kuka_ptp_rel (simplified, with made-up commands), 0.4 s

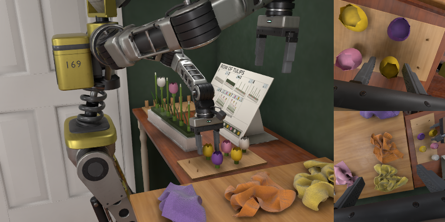R joints 120 65 -100 87 -77 112 -157, 418 -400 393, -8 0 -100, 0 100 0, 110. L joints 73 -5 -107 78 -104 62 1, 358 -132 49, 1 -17 -99, -100 -5 0, 56. Torso joints 447. Base. Camera -81 -1122 546, 27 91 -31, 96 -29 -4

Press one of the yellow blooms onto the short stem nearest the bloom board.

L: PTP_REL {A1 -1.06, A2 -0.34, A3 -0.65, A4 -1.31, A5 -0.50, A6 -0.88, A7 -0.53}
